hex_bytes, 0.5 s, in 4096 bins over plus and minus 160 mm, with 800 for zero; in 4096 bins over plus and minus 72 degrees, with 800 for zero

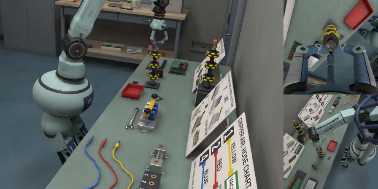R 125 484 1782, -1 100 0, -100 -1 8, 12, tips 0 -14 132, 12 7 132, -12 7 132. Base. Camera 755, 3 42 91, 100 -8 0

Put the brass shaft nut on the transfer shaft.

8077F4865800800800FFF800800800800800800800800800800800800
